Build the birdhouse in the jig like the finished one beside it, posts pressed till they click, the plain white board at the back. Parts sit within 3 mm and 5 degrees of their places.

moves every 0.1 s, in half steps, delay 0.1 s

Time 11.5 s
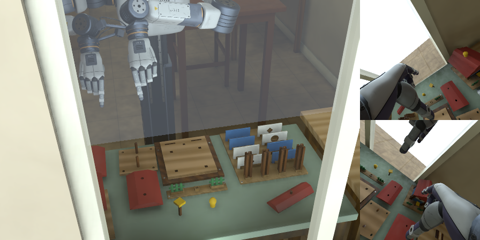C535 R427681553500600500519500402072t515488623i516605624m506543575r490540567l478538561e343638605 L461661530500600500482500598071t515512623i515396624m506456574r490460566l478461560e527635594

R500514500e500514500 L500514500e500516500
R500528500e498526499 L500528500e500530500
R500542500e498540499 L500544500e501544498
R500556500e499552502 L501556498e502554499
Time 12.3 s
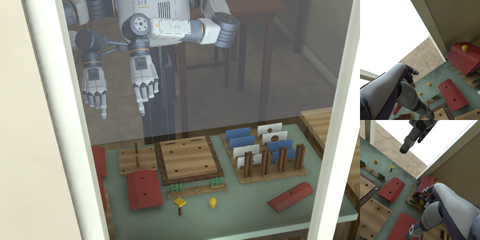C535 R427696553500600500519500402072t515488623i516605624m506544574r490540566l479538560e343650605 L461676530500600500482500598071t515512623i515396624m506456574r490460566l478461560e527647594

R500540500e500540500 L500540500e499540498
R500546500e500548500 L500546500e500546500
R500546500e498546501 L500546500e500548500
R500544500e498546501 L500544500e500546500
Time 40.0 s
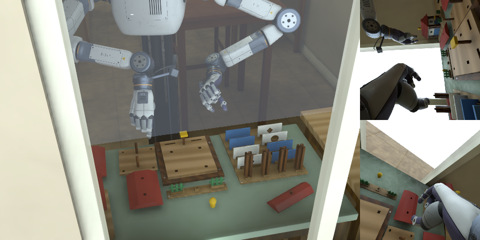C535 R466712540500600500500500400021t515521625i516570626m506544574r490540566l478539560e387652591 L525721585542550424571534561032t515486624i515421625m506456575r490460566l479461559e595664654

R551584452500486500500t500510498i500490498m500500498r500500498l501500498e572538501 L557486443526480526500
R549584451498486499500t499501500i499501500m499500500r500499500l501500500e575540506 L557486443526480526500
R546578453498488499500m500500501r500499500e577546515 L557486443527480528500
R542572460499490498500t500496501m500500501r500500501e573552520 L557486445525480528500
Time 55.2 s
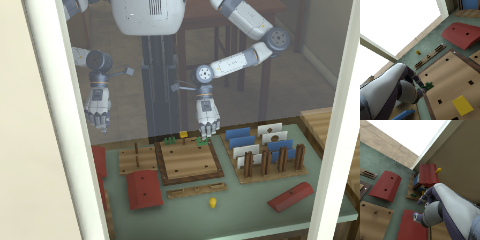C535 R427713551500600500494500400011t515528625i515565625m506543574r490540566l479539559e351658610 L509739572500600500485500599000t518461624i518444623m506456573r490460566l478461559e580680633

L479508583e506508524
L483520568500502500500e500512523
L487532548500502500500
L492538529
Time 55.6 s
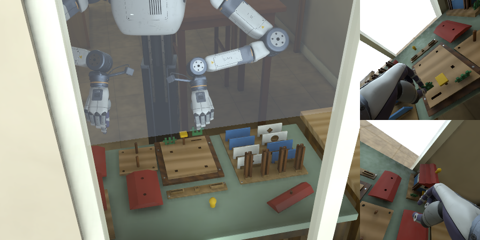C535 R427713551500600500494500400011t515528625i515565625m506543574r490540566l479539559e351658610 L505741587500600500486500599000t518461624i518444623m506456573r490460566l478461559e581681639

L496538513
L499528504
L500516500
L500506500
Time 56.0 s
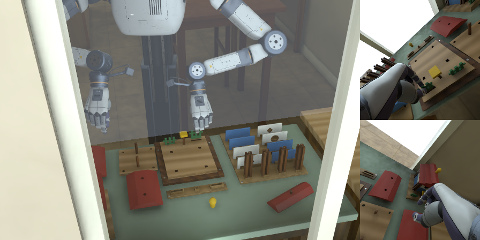C535 R427713551500600500494500400011t515528625i515565625m506543574r490540566l479539559e351658610 L505747590500600501487499599000t518461624i518444623m506456573r490460566l478461559e580684641

hold
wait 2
L501502498504500501500
L501506498506500500500
L501508498506500500500
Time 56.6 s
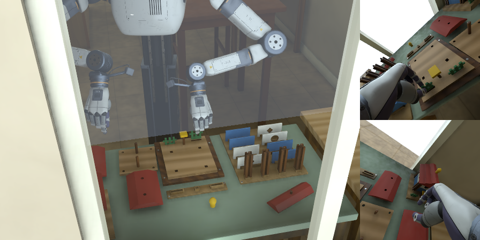C535 R427713551500600500494500400011t515528625i515565625m506543574r490540566l479539559e351658610 L505748590500600501487499599000t518461624i518444623m506456573r490460566l478461559e579684641

L500508500
L500508500
L500510500
L500510500
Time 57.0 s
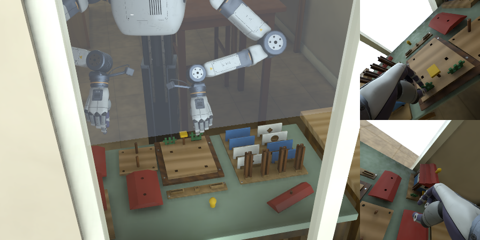C535 R427713551500600500494500400011t515528625i515565625m506543574r490540566l479539559e351658610 L505750590500600504487496599000t518461624i518444623m506456573r490460566l478461559e579685641

L500512500
L500510500
L500510500
L500506500
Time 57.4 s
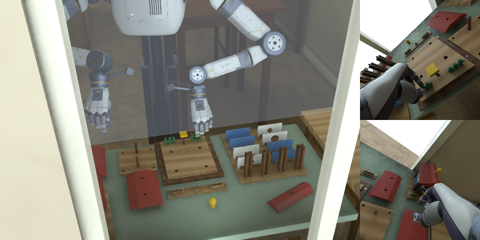C535 R427713551500600500494500400011t515528625i515565625m506543574r490540566l479539559e351658610 L505752590500600504487496599000t518461624i518444623m506456573r490460566l478461559e579685641

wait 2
Lt501496499i501504499
Lt500499500i500501500
Lt500501500i500499500
Lt500503500i500497500
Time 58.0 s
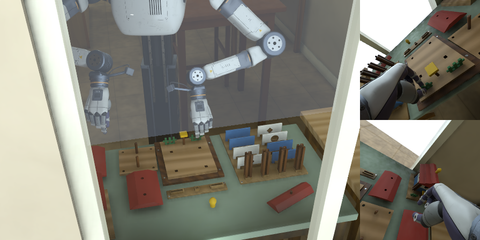C535 R427713551500600500494500400011t515528625i515565625m506543574r490540566l479539559e351658610 L505752590500600504487496599000t518462624i518444623m506456573r490460566l478461559e578686641

Lt500505500i500495500
Lt499522500i499479502
Lt498520500i498482502m500500501
hold
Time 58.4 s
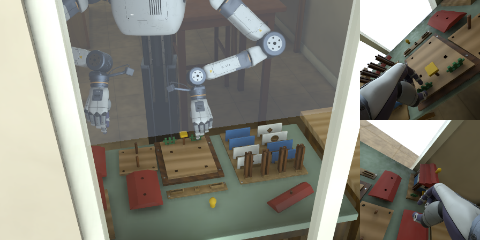C535 R427713551500600500494500400011t515528625i515565625m506543574r490540566l479539559e351658610 L505752590500600504487496599016t517474624i517431625m506456573r490460566l478461559e578686641

Li499496500r500500501
Lt499502500i499498500
hold
hold
hold
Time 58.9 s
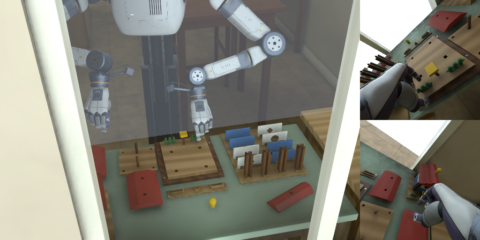C535 R427713551500600500494500400011t515528625i515565625m506543574r490540566l479539559e351658610 L505752590500600504487496599030t515485624i515422625m506456574r490460566l478461559e578686641

L500498500
L500496500
L500494500
L500490500
L500482500
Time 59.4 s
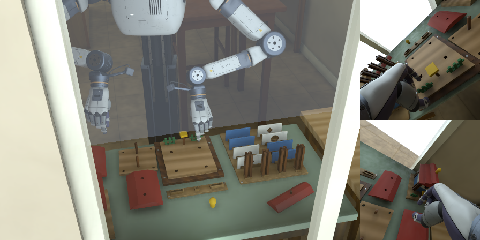C535 R427713551500600500494500400011t515528625i515565625m506543574r490540566l479539559e351658610 L505752590500600504487496599030t515485624i515422625m506456574r490460566l478461559e579685641

L502472501
L500464500
L503458497e510482488
L510458488
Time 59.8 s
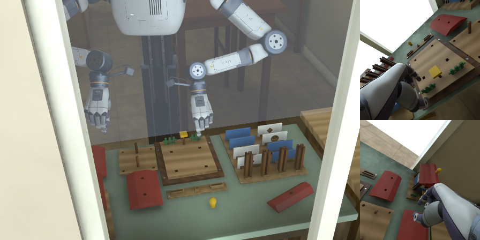C535 R427713551500600500494500400011t515528625i515565625m506543574r490540566l479539559e351658610 L505746590500600504487496599030t515485624i515422625m506456574r490460566l478461559e580684641

L522460475500498500500
L538464454500496500500
L551468437498494499500
L562470426498492499500
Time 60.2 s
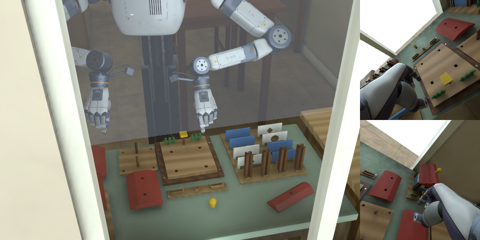C535 R427713551500600500494500400011t515528625i515565625m506543574r490540566l479539559e351658610 L510738584500600504485496599030t515485624i515422625m506456574r490460566l478461559e583679639

L568470419498492499500
L571472416498492499500
L571472416498492501500
L572472414498492501500
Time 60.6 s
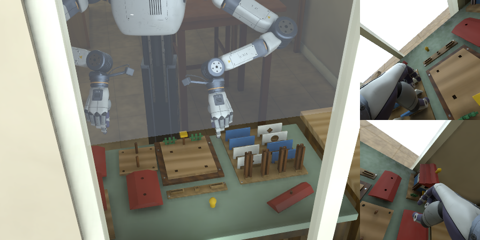C535 R427713551500600500494500400011t515528625i515565625m506543574r490540566l479539559e351658610 L523733568500600503480497598030t515485624i515422625m506456574r490460566l478461559e587671637

L569472415498492499500e510470486
L568472419498494499500e505474483
L565476423498494499500e502480484
L559484429498494499500
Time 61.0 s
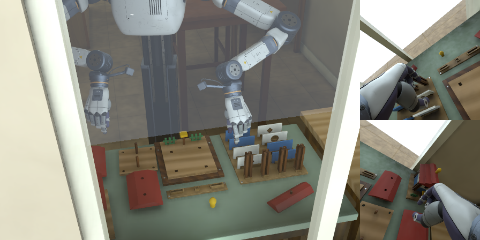C535 R427713551500600500494500400011t515528625i515565625m506543574r490540566l479539559e351658610 L537727552500600502475498597030t515485624i515422625m506456574r490460566l478461559e589665635

L551492437498494499500
L541504449498494499500
L531516463
L518524480498498499500
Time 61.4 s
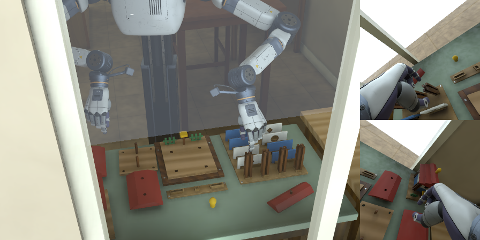C535 R427713551500600500494500400011t515528625i515565625m506543574r490540566l479539559e351658610 L546727540500600501471499596030t515485624i515422625m506456574r490460566l478461559e588664631

L507522491
L501516498
hold
hold
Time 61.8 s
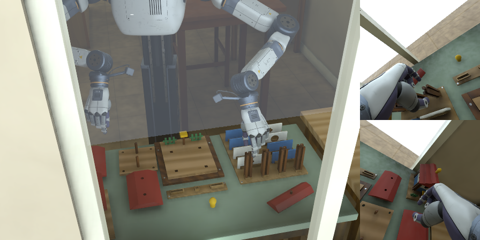C535 R427713551500600500494500400011t515528625i515565625m506543574r490540566l479539559e351658610 L548730538500600500471500596030t515485624i515422625m506456574r490460566l478461559e586666631

hold
L501514502t500495500i500506500
L501528502i500510500
L499538502t500495500i500504500
L499536498t500496500i500504500
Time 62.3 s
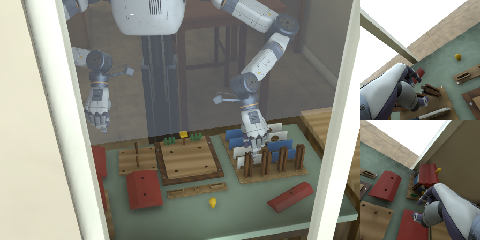C535 R427713551500600500494500400011t515528625i515565625m506543574r490540566l479539559e351658610 L548733539500600500471500596025t515481624i515427625m506456574r490460566l478461559e586667631

L499530498t500497500i500502500
L500522500t500497500
L500514500t500496500
L500508500i500504500m500500499r500500499
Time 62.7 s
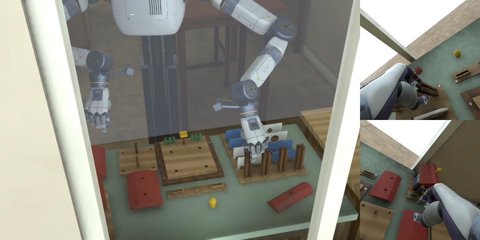C535 R427713551500600500494500400011t515528625i515565625m506543574r490540566l479539559e351658610 L548739538500600500471500596019t515478624i515431625m507456574r490460566l478461559e584670631

Li500501500m499500500
Lt500497499i500504499
Lt499500500i500499500m500500501
Lr500500501
Lt500501501
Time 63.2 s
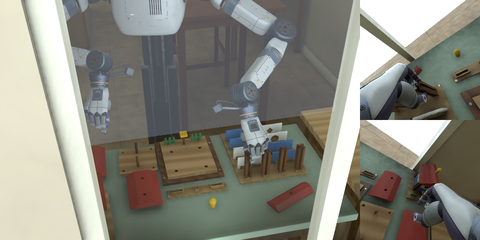C535 R427713551500600500494500400011t515528625i515565625m506543574r490540566l479539559e351658610 L548740538500600500471500596014t515474624i516433625m506457574r490460566l478461559e584671631

hold
Lt499498501i501502500
Lt500494500i502504499
Lt500494499
Lt501492499i501504499
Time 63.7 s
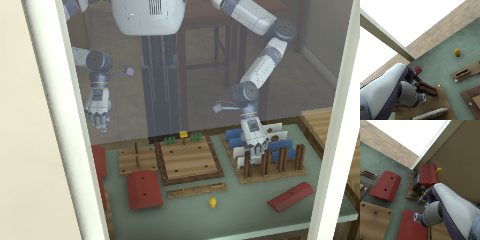C535 R427713551500600500494500400011t515528625i515565625m506543574r490540566l479539559e351658610 L548740538500600500471500596011t515471625i517435625m506457574r490460566l478461559e584670630

Lt501492499i501504499
Lt500492499
Lt499492498
Lt499492498
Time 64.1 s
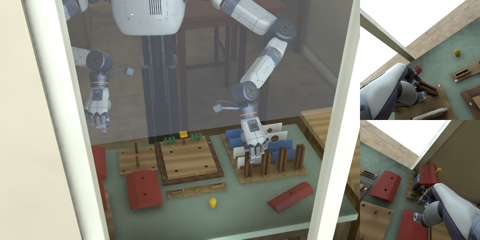C535 R427713551500600500494500400011t515528625i515565625m506543574r490540566l479539559e351658610 L548740538500600500471500596007t515467625i518435625m506457574r490460566l478461559e584670630

hold
Lt500492498
hold
hold
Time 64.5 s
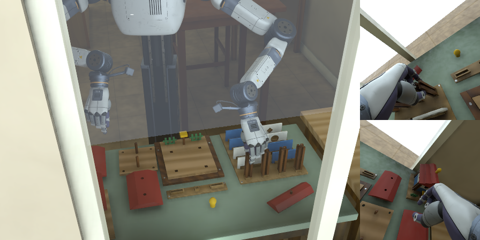C535 R427713551500600500494500400011t515528625i515565625m506543574r490540566l479539559e351658610 L548740538500600500471500596006t514466624i518434625m506457574r490460566l478461559e584670630

L500494500
L500486500
L500472500
L498462501
